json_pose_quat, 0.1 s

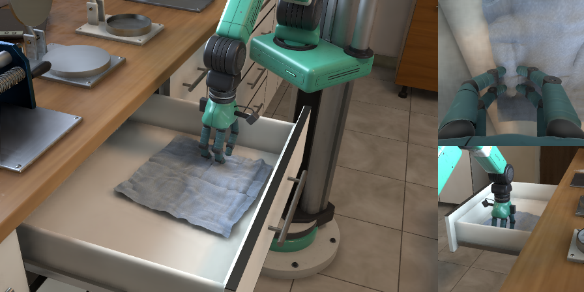R 539 281 749, 0 0 -100, 88 48 0, 16, tips 18 -15 146, 18 17 146, -18 16 146, -18 -16 146. Camera 1143 1090 1433, -50 -67 -55, -82 57 5
{"arm": {"position": [0.539, 0.281, 0.749], "rotation": [0.000, 0.509, 0.861, 0.000], "gripper": 0.016, "thumb": [0.018, -0.015, 0.146], "index": [0.018, 0.017, 0.146], "middle": [-0.018, 0.016, 0.146], "ring": [-0.018, -0.016, 0.146]}}

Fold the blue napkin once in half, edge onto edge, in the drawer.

{"arm": {"position": [0.539, 0.281, 0.746], "gripper": 0.009, "thumb": [0.018, -0.011, 0.146], "index": [0.018, 0.013, 0.146], "middle": [-0.018, 0.012, 0.146], "ring": [-0.018, -0.012, 0.146]}}
